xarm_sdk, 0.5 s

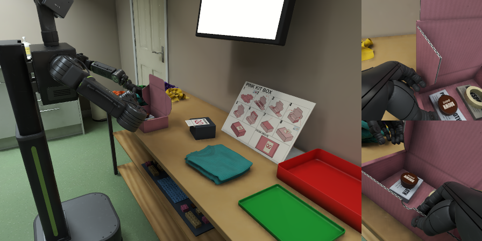R 417 -16 812, -8 34 -94, 99 16 -3, 0, tips 14 32 104, 17 43 106, 3 42 105, -10 40 101, -23 40 92. L 492 122 874, -7 -64 -76, -99 -2 11, 44, tips 12 -10 105, 18 -66 106, 3 -68 105, -10 -68 102, -23 -69 92. Base. Camera -45 -1290 1379, 46 79 -40, 86 -51 0
right.set_servo_cartesian([417.3, -16.3, 811.6, -178.3, -20.4, 98.8])
right.set_gripper_position(0)
right.move_thumb(14.2, 32.3, 104.2)
right.move_index(17.4, 43.2, 105.7)
right.move_middle(3.2, 41.6, 104.6)
right.move_ring(-10.2, 40.0, 101.5)
right.move_little(-23.5, 39.6, 92.0)
left.set_servo_cartesian([492.0, 121.7, 873.8, 172.1, -39.6, -83.6])
left.set_gripper_position(468)
left.move_thumb(12.5, -9.7, 104.7)
left.move_index(17.8, -65.7, 105.5)
left.move_middle(3.2, -67.5, 105.1)
left.move_ring(-10.4, -67.7, 102.0)
left.move_little(-23.0, -69.4, 91.8)
base.move(0.0, 0.0, 0.0)

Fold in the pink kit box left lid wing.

right.set_servo_cartesian([417.3, -21.6, 846.5, -177.8, -20.1, 98.1])
right.set_gripper_position(146)
right.move_thumb(13.4, 22.6, 104.0)
right.move_index(17.5, 54.2, 105.4)
right.move_middle(3.3, 53.0, 104.9)
right.move_ring(-10.2, 51.7, 101.6)
right.move_little(-23.5, 52.5, 91.9)
left.set_servo_cartesian([469.6, 161.3, 876.6, 175.9, -31.7, -89.8])
left.set_gripper_position(146)
left.move_thumb(14.1, -33.5, 100.2)
left.move_index(17.3, -53.4, 103.4)
left.move_middle(3.5, -59.5, 104.1)
left.move_ring(-10.4, -64.7, 102.0)
left.move_little(-22.9, -66.4, 91.9)
base.move(0.0, -0.1, 0.0)
